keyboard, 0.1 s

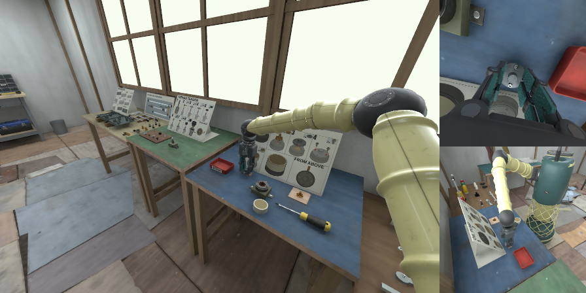R 145 516 745, 0 100 -1, -78 1 62, 34. Base. Camera 552, 0 46 89, 100 0 0

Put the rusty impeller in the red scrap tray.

> r4
